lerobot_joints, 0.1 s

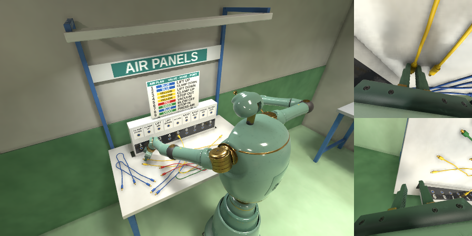R joints 83 116 -85 124 112 -65 10, 327 -496 207, 41 12 -91, -26 97 1, 31. L joints 76 17 -90 28 79 -65 83, 687 342 16, 33 29 -90, -67 74 0, 14. Torso joints 337. Base. Camera -281 781 1079, 65 -53 -55, -65 -76 -4
{"right_j1.pos": 83.1, "right_j2.pos": 115.9, "right_j3.pos": -85.5, "right_j4.pos": 124.4, "right_j5.pos": 112.1, "right_j6.pos": -64.7, "right_j7.pos": 9.8, "right_grip.pos": 28, "left_j1.pos": 75.9, "left_j2.pos": 17.1, "left_j3.pos": -90.0, "left_j4.pos": 27.6, "left_j5.pos": 78.9, "left_j6.pos": -65.3, "left_j7.pos": 82.6, "left_grip.pos": 12, "t1.pos": 337.4, "forward.pos": 0.0, "left.pos": 0.0, "turn_left.pos": 0.0}

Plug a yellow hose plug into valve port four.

{"right_j1.pos": 83.1, "right_j2.pos": 115.9, "right_j3.pos": -85.5, "right_j4.pos": 124.4, "right_j5.pos": 112.1, "right_j6.pos": -64.7, "right_j7.pos": 9.7, "right_grip.pos": 28, "left_j1.pos": 77.8, "left_j2.pos": 24.1, "left_j3.pos": -90.8, "left_j4.pos": 43.1, "left_j5.pos": 78.2, "left_j6.pos": -72.3, "left_j7.pos": 92.6, "left_grip.pos": 0, "t1.pos": 337.5, "forward.pos": 0.0, "left.pos": 0.0, "turn_left.pos": 0.0}
